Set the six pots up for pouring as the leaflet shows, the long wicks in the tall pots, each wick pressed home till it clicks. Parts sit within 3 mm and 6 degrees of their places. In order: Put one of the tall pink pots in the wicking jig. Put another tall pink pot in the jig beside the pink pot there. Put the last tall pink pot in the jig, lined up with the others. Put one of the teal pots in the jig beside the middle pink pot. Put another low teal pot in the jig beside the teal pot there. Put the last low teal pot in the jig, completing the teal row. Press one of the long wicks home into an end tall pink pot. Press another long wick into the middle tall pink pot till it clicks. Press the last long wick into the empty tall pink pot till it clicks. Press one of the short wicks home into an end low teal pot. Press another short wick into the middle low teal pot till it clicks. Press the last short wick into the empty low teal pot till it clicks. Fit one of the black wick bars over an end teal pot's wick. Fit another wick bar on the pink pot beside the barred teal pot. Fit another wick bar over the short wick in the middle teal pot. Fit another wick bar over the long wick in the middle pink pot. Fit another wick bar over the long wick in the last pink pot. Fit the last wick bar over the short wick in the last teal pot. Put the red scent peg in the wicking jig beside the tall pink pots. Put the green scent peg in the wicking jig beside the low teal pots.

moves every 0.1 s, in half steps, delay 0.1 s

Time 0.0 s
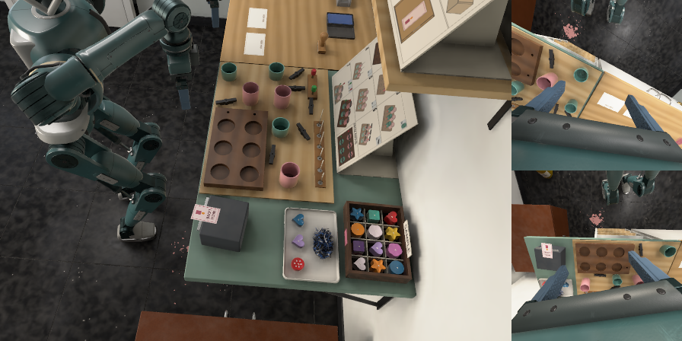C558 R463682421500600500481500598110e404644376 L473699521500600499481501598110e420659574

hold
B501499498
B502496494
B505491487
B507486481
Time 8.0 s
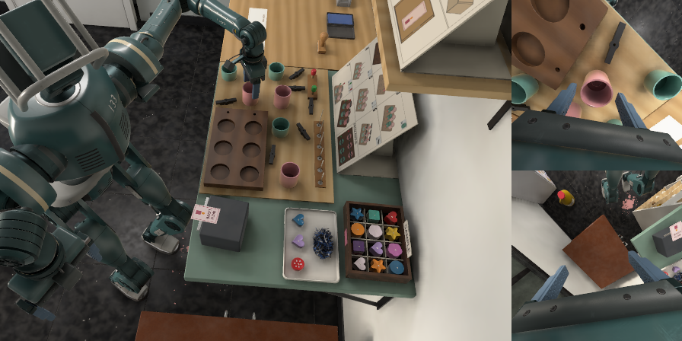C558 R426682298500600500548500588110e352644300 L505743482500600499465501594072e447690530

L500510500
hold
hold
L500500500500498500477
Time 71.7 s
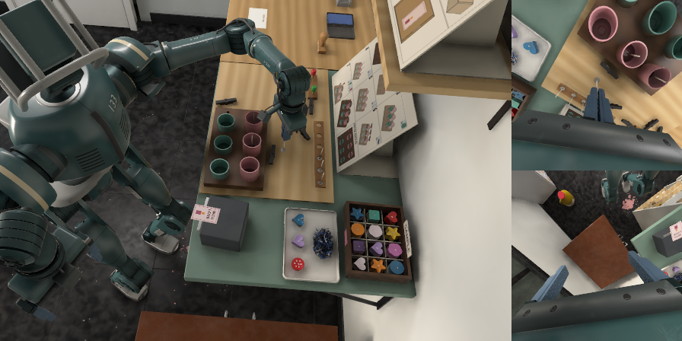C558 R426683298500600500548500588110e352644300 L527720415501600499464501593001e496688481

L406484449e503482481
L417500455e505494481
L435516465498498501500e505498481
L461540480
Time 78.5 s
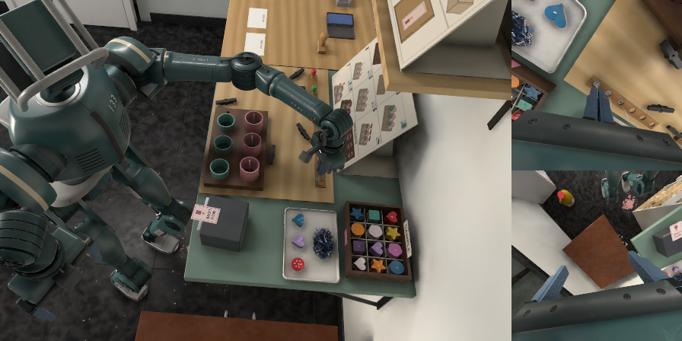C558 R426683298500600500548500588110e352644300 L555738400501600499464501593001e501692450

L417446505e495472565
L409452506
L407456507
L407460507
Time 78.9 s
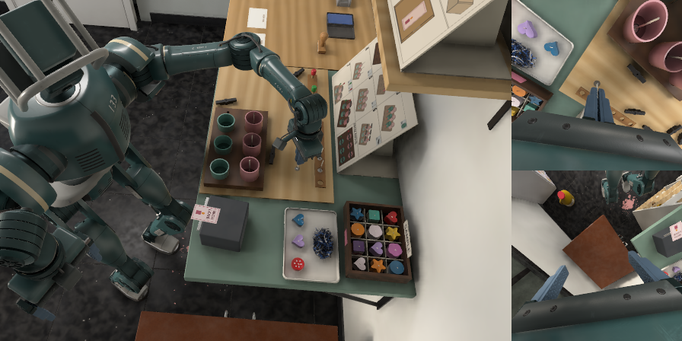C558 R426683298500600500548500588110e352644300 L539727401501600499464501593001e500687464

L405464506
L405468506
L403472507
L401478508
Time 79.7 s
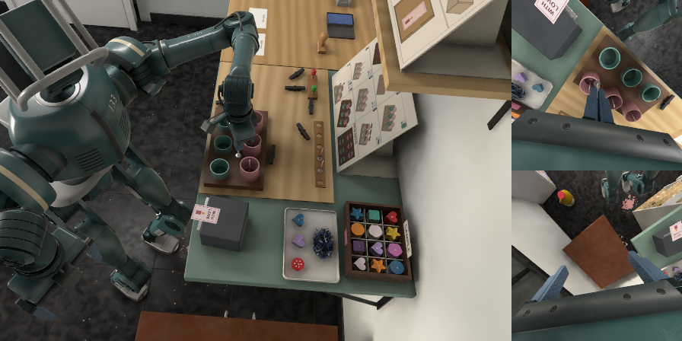C558 R426683298500600500548500588110e352644300 L494717404501600500464501593001e496679477

L441558504
L466568502
L487564499
L496548500
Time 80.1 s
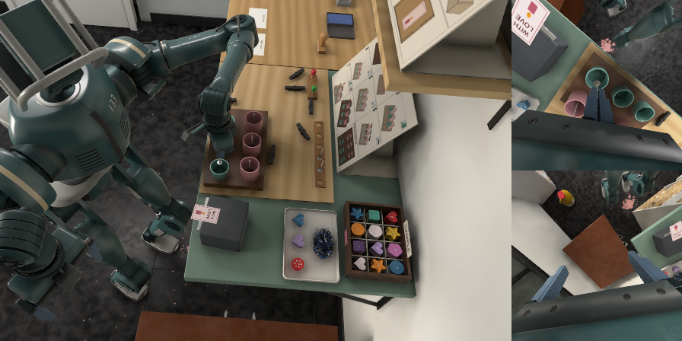C558 R426682298500600500548500588110e352644300 L483729404501600500464500593001e497683478

L500530500
L500514500
L500504500
hold
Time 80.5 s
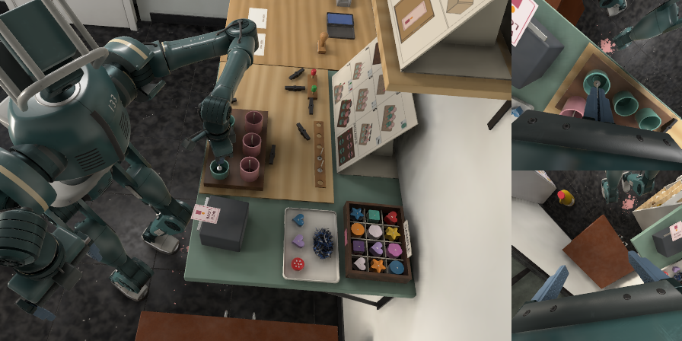C558 R426682298500600500548500588110e352644300 L483735404500600500464500593001e497686478

hold
L500512500
L500524500
L500528500
L500524500
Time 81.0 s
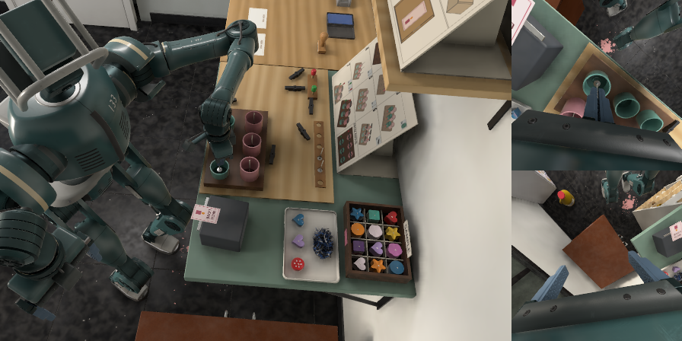C558 R426682298500600500548500588110e352644300 L483738404500600500464500593001e497688478

L500520500
L500516500
L500516500
L500522500
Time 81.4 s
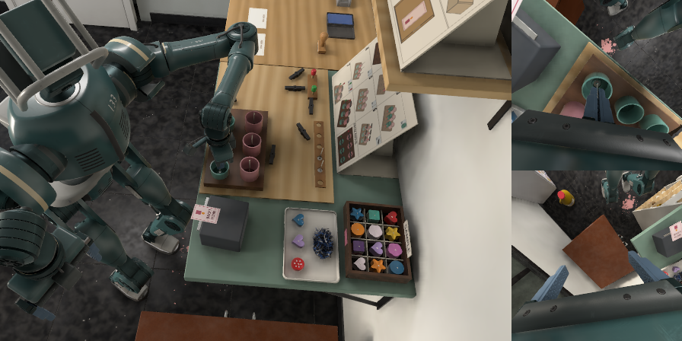C558 R426682298500600500548500588110e352644300 L483741404501600500463501593001e497689478

hold
hold
hold
L500510500
L500502500500500500515e499492503
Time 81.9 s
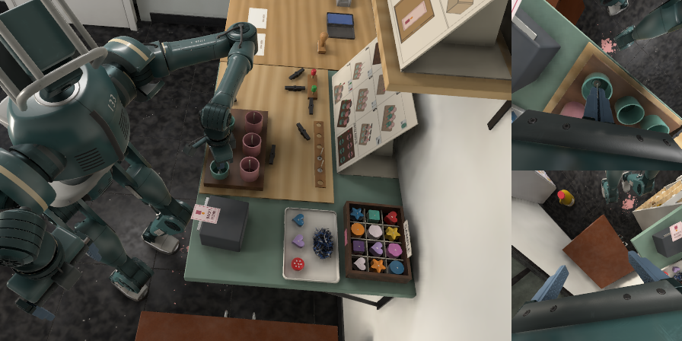C558 R426683298500600500548500588110e352644300 L483741404501600499463501593001e497690478

hold
L500500500
hold
L500496500
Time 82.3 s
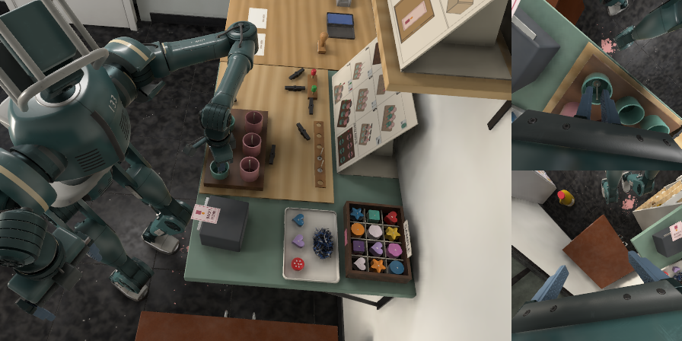C558 R426682298500600500548500588110e352644300 L483742404501600499463501593016e497689478

L500486500
L502472499
L512456502
L527446502500500500503
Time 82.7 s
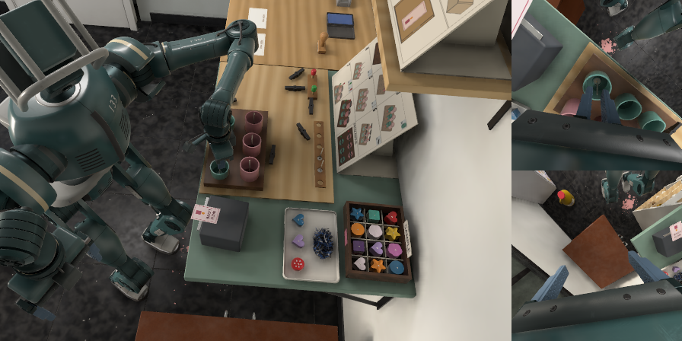C558 R426682298500600500548500588110e352644300 L483737404501600499464501593016e497687478

L556450504
L581464506
L595478509
L600486509
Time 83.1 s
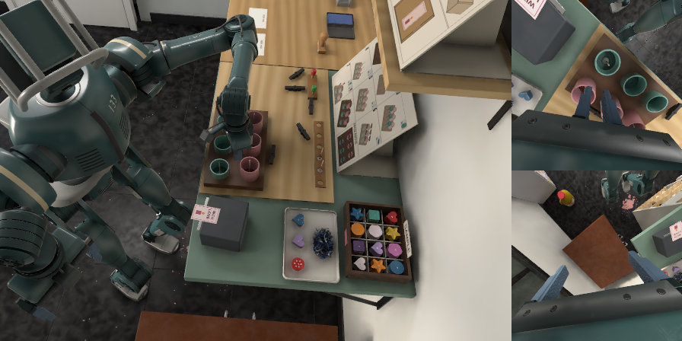C558 R426682298500600500548500588110e352644300 L497727405500600499464501593019e496684480

L602492508
L603498508e503496488
L603502508
L601506507
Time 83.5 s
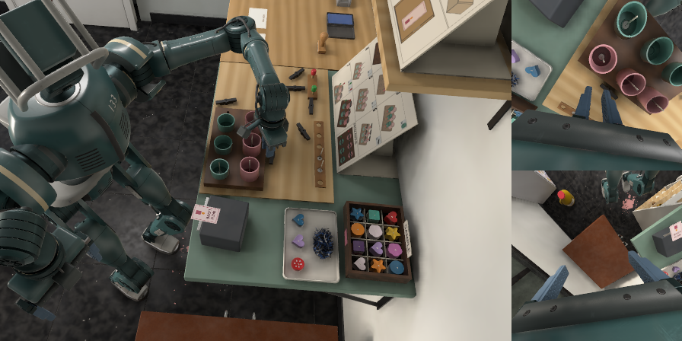C558 R426682298500600500548500588110e352644300 L520726408500600499463501593019e496685479

L601510507
L601514507
L601518507
L596522506
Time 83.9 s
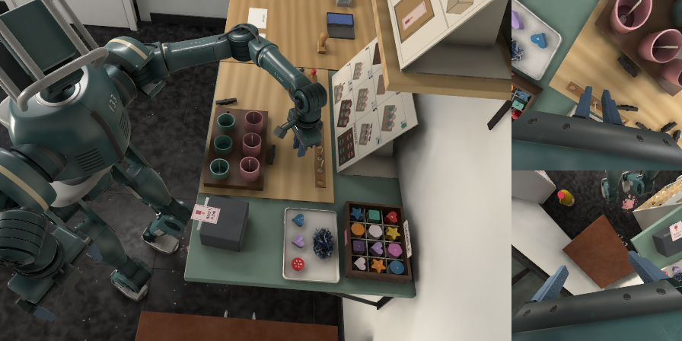C558 R426682298500600500548500588110e352644300 L542728410500600499463501593019e498686472

L583528506
L565532505
L540528502
L520522500
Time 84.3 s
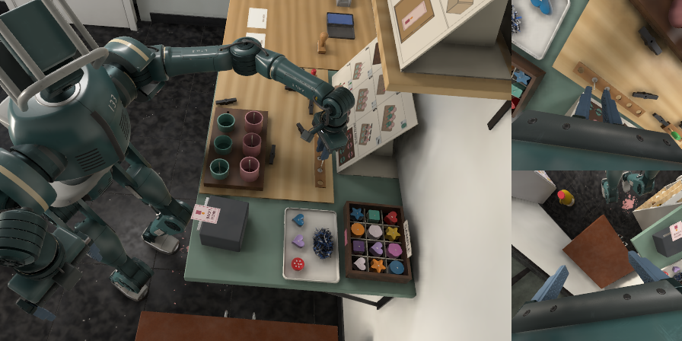C558 R426682298500600500548500588110e352644300 L558734411500600499463501593019e500688460

L506512499
L502504499
L500502500500500500500
hold
L500502500
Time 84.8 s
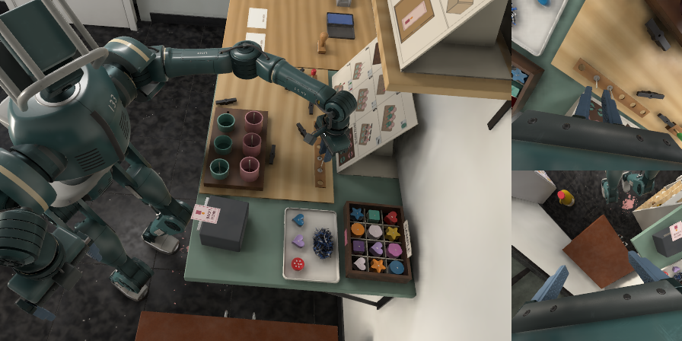C558 R426682298500600500548500588110e352644300 L560736411501600499464501593019e500689458

L500510500
L500522500
L500534500
L500538500
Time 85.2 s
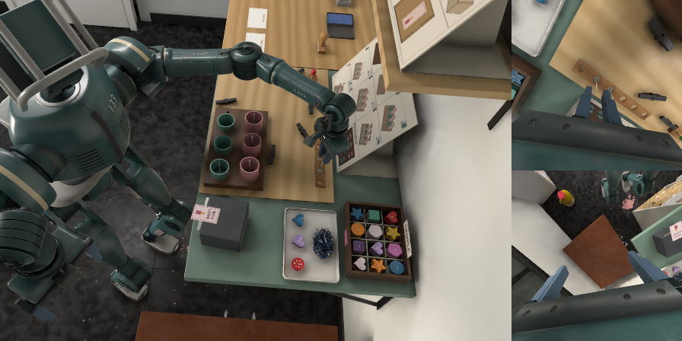C558 R426682298500600500548500588110e352644300 L560739411500600499464501593019e501690458

L500530500
L500520500
hold
L500502500
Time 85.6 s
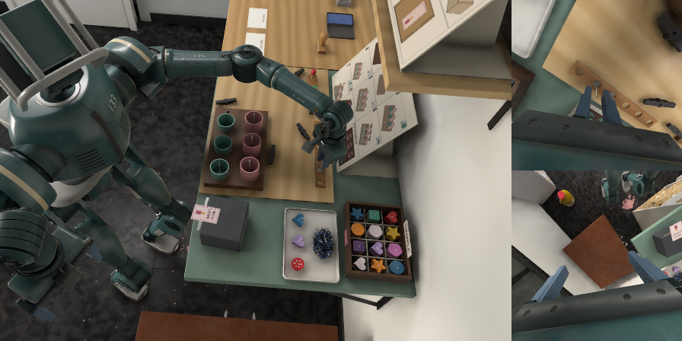C558 R426682298500600500548500588110e352644300 L560745411500600499464501593019e501693459

L500500500500500500481
hold
hold
hold
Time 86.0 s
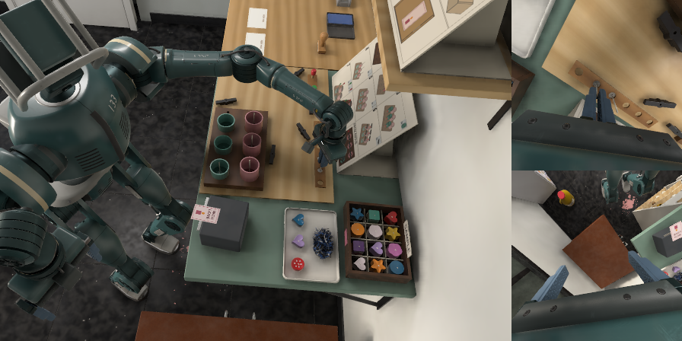C558 R426682298500600500548500588110e352644300 L560745411500600499463501593002e501693459

L499498498
L499486498
L494472501
L474456505
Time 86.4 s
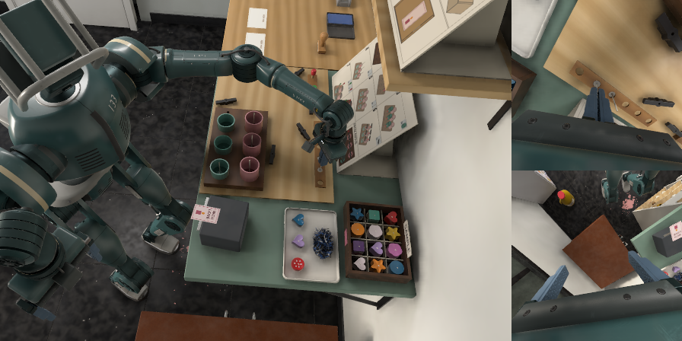C558 R426682298500600500548500588110e352644300 L560744411500600499464501593001e501693459

L450444511
L431442517
L418446518
L412452518
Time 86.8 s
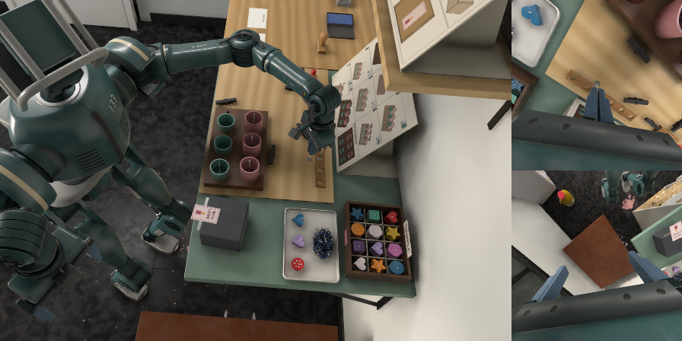C558 R426682298500600500548500588110e352644300 L548732413501600499464502593001e499688469

L408454520e479480563
L408460520
L406464519
L406468519
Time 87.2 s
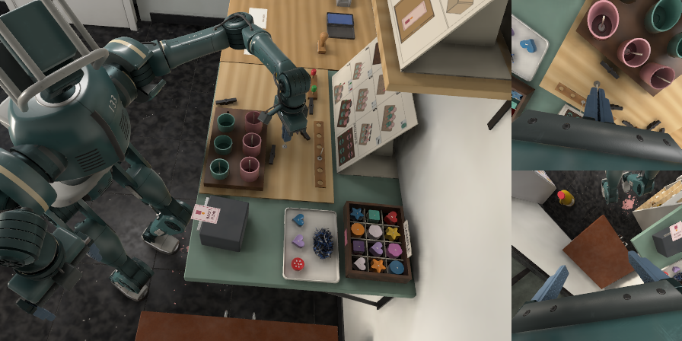C558 R426682298500600500548500588110e352645300 L527722417501600499464502593001e495684483

L404472520
L402478520
L403486522
L400498521e480494535
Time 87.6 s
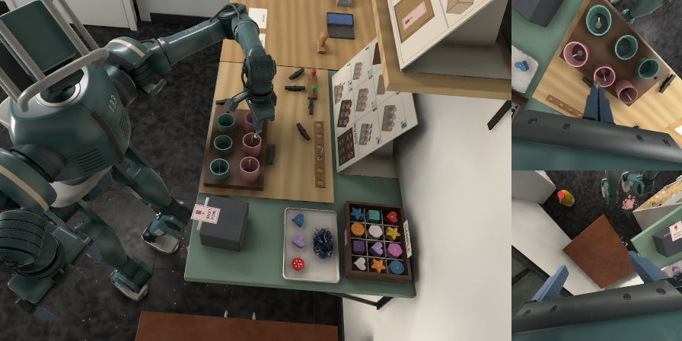C558 R426682298500600500548500588110e352644300 L506716422501600499464501593001e491683492

L404514520
L420538517
L440558513
L466568506
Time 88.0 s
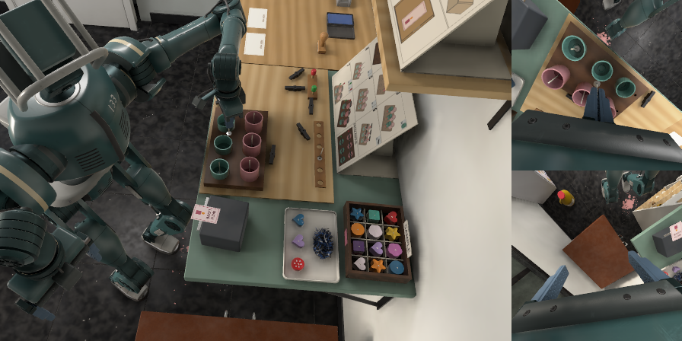C558 R426682298500600500548500588110e352644300 L489720425501600499464501593001e487684499

L486566502
L496548500
L498530501
L500514500
